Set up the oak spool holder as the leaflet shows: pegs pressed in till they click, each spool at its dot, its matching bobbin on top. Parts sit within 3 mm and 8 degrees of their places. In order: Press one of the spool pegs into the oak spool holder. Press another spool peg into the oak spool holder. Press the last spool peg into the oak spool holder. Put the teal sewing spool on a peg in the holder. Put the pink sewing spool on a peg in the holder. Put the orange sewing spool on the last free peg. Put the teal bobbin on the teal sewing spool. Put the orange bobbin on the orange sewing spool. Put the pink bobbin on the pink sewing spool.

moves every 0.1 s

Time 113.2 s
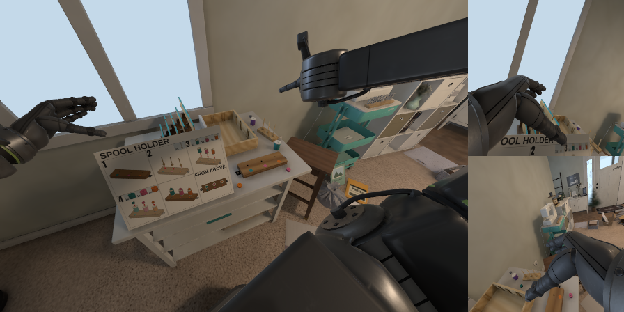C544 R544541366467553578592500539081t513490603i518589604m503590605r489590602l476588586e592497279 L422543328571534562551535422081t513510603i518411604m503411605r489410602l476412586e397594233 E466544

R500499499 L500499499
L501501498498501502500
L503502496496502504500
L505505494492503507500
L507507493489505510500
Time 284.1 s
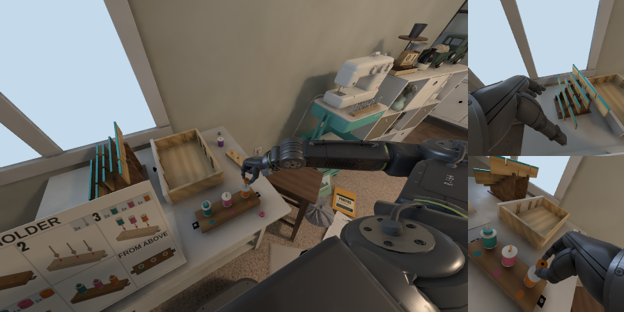C546 R510615335476595480436500577008t513524604i513552605m506538553r492535547l482535543e607559303 L374556290536587535569500428081t513510603i518411604m503410605r489410602l476412586e378549188 E474546

hold
hold
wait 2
R500501499501501500500
R500502499
R500504499
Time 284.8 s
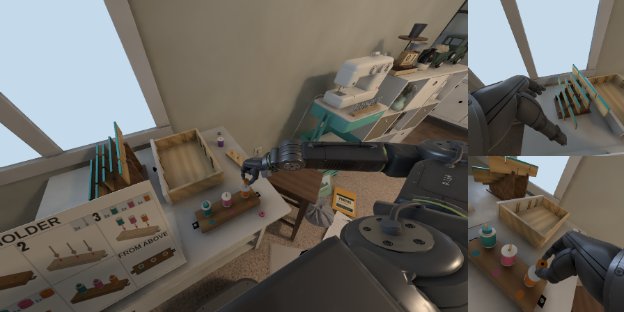C546 R510616335476595481437500578008t513524604i513552605m506538553r492535547l482535543e607559304 L374556290536587535569500428081t513510603i518411604m503410605r489410602l476412586e378549188 E474546

R500506499
R500507499
R500507499
R500506499
R500506499500500501500
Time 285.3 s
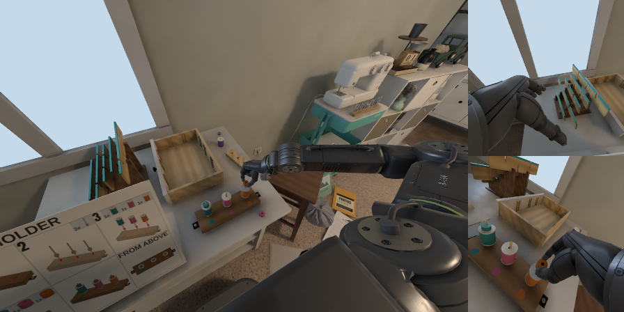C546 R510618335476595481437500578008t513524604i513552605m506538553r492535547l482535543e606561304 L374556290536587535569500428081t513510603i518411604m503410605r489410602l476412586e378549188 E474546

R501506499
R501507499
R501507500t500508498i501493498r500501500
R500507500t500507499i501495499m500500501
R500506500r500500501l500499501
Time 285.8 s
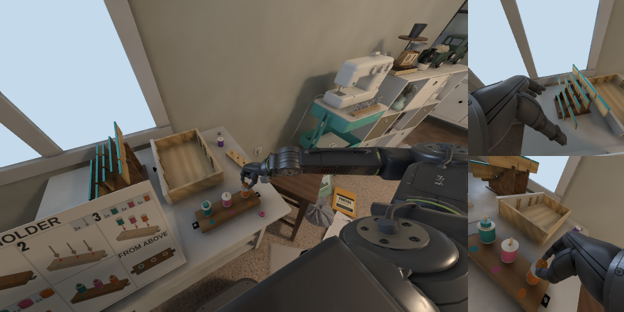C546 R510622335476595481437499578008t513524604i513553605m506538553r492536547l482535543e606562304 L374556290536587535569500428081t513510603i518411604m503410605r489410602l476412586e378549188 E474546

R500506499t500505499i501496499m500499502
Rr500499502l501499502
Rm500499502
Ri500495499
hold
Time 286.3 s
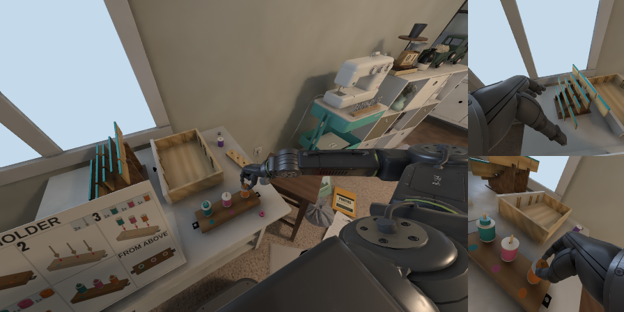C546 R510623335476595481437499578008t513524605i513553605m506537555r492535549l482534545e606562305 L374556290536587535569500428081t513510603i518411604m503410605r489410602l476412586e378549188 E474546

hold
Rt500503499i500497499
Rt500499500i501500500
R501499499i500501500
Rt500498500i500502500
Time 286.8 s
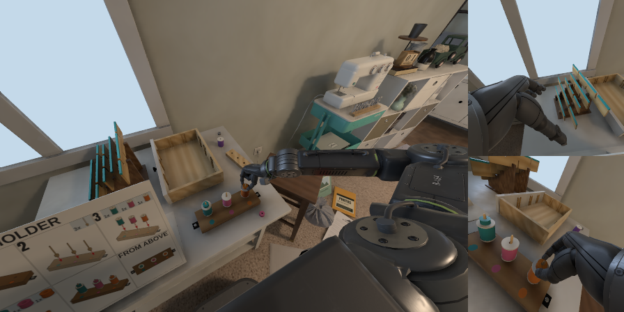C546 R510623335476595481437499578010t513523605i513554606m506537556r492535549l482534545e606562304 L374556290536587535569500428081t513510603i518411604m503410605r489410602l476412586e378549188 E474546

Rt500498500i500502500
Rt500497500i500503500
Rt500496500i500505500m500500503r500500502l500500501
Rt500497500m500500505r500498503l500498502
Ri500502500m499500505r500498503l500498503
